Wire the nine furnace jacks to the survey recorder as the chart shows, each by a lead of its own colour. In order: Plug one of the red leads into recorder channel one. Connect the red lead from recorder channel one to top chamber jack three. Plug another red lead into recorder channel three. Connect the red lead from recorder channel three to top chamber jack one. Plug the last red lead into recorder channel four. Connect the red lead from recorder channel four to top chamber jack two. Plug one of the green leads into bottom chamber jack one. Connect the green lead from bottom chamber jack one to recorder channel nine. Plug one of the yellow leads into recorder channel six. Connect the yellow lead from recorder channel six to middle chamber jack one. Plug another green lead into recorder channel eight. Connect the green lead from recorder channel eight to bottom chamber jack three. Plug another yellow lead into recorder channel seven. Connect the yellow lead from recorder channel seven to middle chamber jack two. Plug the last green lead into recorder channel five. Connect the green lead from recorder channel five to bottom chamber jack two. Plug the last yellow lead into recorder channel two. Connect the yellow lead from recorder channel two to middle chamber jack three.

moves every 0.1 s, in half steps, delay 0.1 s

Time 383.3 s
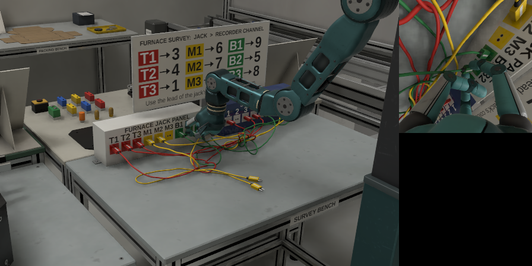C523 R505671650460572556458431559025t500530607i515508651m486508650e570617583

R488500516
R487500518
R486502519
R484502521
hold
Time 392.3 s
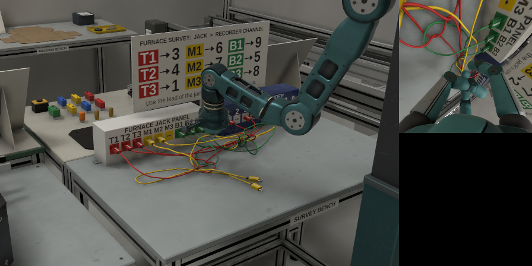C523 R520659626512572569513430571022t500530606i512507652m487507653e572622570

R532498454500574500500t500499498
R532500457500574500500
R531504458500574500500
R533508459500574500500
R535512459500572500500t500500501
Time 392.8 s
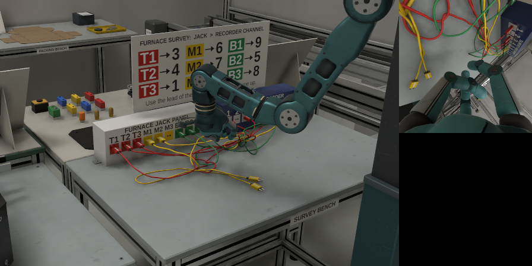C523 R528659615548572551549430552022t500529604i512507652m487507653e568620569

R537514461499572502500t500501501
R537516461499574502500t500501502
R538518462500574500500
R540522463500572500500
R540526463500568500500
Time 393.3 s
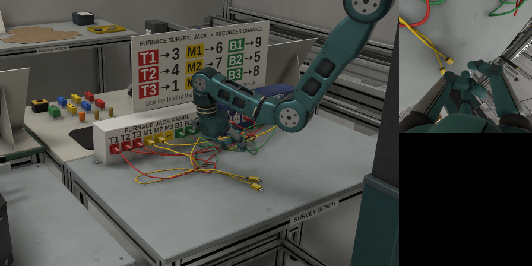C523 R538663604569572512571430511022t500530606i512507652m487507653e570620571

R533532471500556500500t500499498
R525536477500542500500
R515532486500526500500
R505526494
R501514498
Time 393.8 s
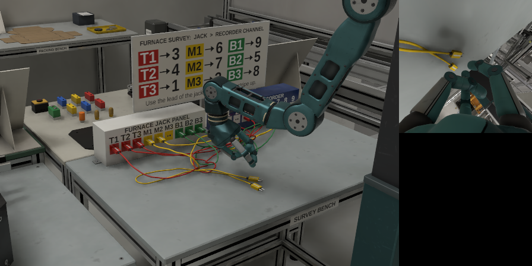C523 R546671596567572480569430479022t500529604i512507652m487507653e576623570

Rt500501501
Rt500501502
hold
Ri509505500m491505500
hold
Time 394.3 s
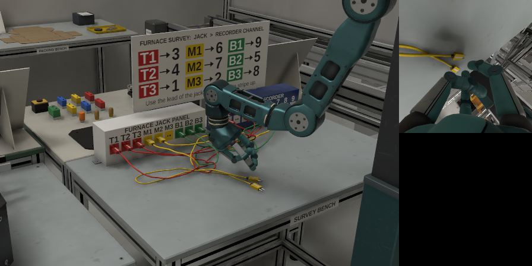C523 R546672596567572480569430479025t500530606i514508652m486508652e576623570

Rt500499498i508505500
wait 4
Rt500501501
hold
Rt500501502
Rt500500501
hold
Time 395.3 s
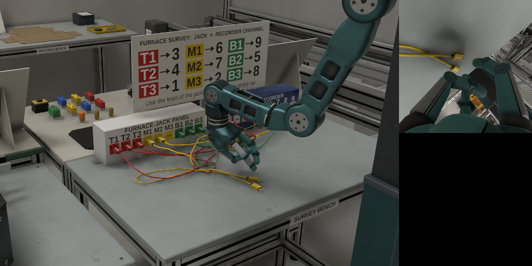C523 R546672596567572480569430479036t500530606i522513652m479512653e576623570

hold
R500510503
R499520504500502500500
R496530507
R496536507
R498536506
R500532503
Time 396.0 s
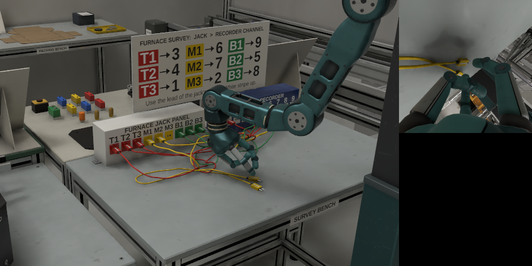C523 R545679597567572480568430479036t500529606i522513652m479512653e575622571

R500522503
R500514500
hold
hold
R500500500
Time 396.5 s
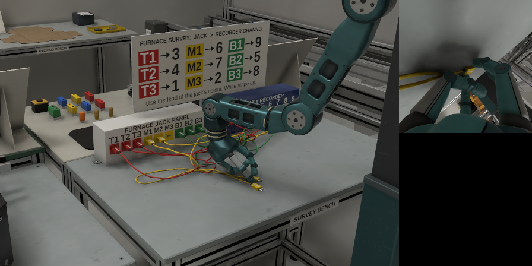C523 R545683598567572480569430479036t500529606i522513652m479512653e575622571

hold
Ri492495500m509495500
Ri485491493m515491493
Ri484491492m516491492
Ri484491491m516491491
Ri485491490m515491491
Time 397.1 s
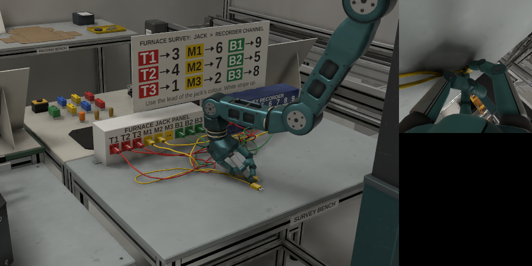C523 R545683598567572480569430479026t500529606i514508650m484509651e575622571

hold
hold
Ri486492492m516491491
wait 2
R500498500
R500492500
R500480500
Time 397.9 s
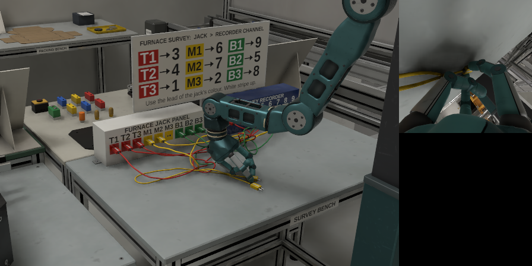C523 R545683598567572480569430479025t500529606i513508649m484509651e575622571

R500468500
R500454500
R500446500
R500452500
R500466500
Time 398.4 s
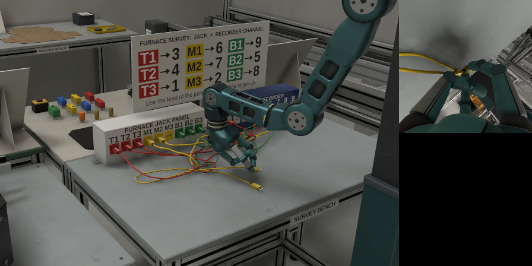C523 R545673598566572480569431478025t500529606i513508649m484509651e575623571

R500482500
hold
hold
hold
R501496508500490500500
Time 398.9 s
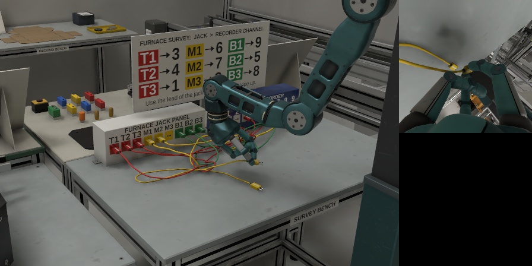C523 R545669598566572480569431479025t500529606i513508649m484509651e575622571

R503492518502478501500
R504486532503462503500
R507480543506446502500
R509476553506434502500
R511478557506428502500
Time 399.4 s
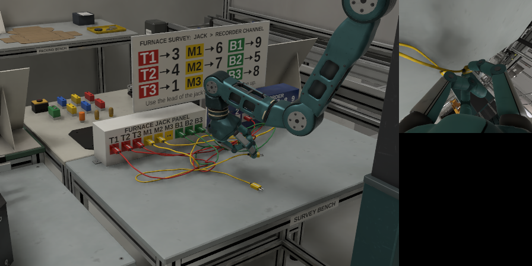C523 R547665607568573507573432503025t500529606i513508649m484509651e576623570

R511480560506426500500
R514482560507426498500
R516484564505426497500
R519488564505426497500
R517492565505424494500
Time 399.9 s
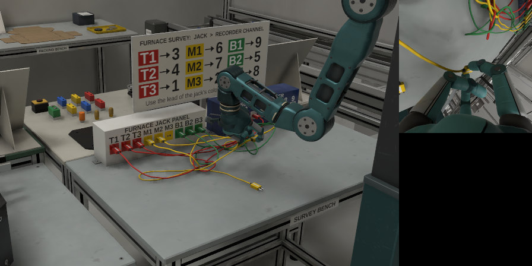C523 R550661624549572550557431544025t500530606i513508649m484509651e584626567

R517494565505424494500
R519498567502424494500
R520502568502426494500
R521506571501426493500
R521508571501424493500
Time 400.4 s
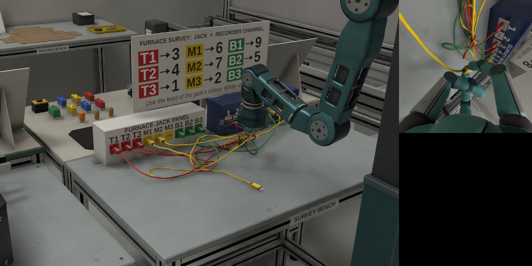C523 R553661641514569571520428566025t500529606i513508649m484509651e591627565

R519512572500424494500
R519514572498426493500
R517514575497428495500
R511516576495434496500
R497522574495450496500
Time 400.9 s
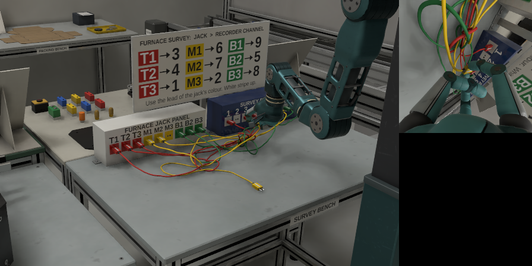C523 R557664659472570565473429565025t500529606i513508649m484509651e594626572

R484526568498468496500
R473524559500484497500
R471520546
R475514532
R486508519500500500500
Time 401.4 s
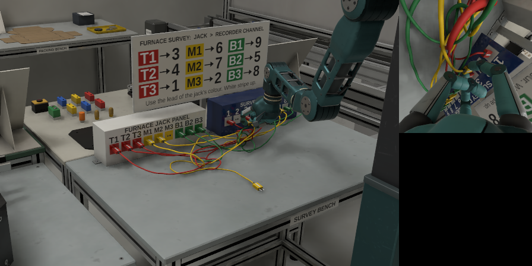C523 R551670675460572557459431559025t500530606i513508649m484509651e589620590

R495502509
hold
hold
hold
R496500505
R492500506
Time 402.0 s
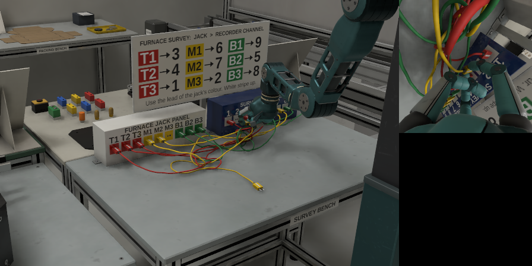C523 R551670676460572557459431559025t500529606i513508649m484509651e589619591

R487498512
R487498515
R487498518
R488502514
R488502514
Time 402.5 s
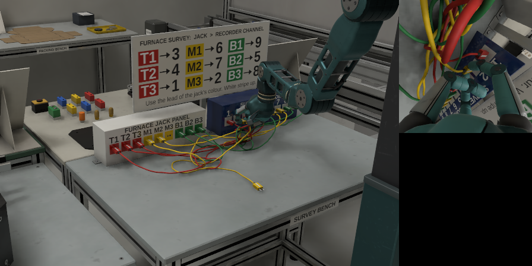C523 R548670679460572557459431559025t500529606i513508649m484509651e587617595

R488502514
R488502516
R490502515
hold
hold
